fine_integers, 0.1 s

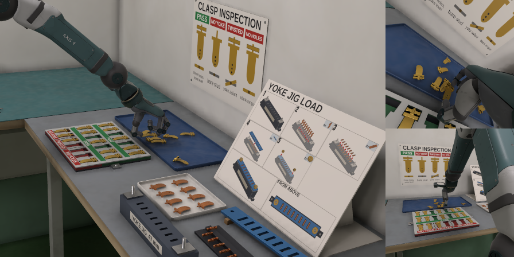R 255 -572 27, 6 1 -100, 22 -97 1, 26, tips 16 19 107, 16 74 107, 6 45 64. Base. Camera -1359 -509 672, 93 -11 -35, -10 -99 6
25525,-57225,2707,-31199,-3532,-885,2565,1636,1885,10657,1632,7444,10749,638,4455,6426,0,0,0

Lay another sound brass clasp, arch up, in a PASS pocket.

26509,-51279,2677,-30994,-4277,-881,1034,1635,2220,10553,1644,7025,10631,638,4457,6416,-3,0,0
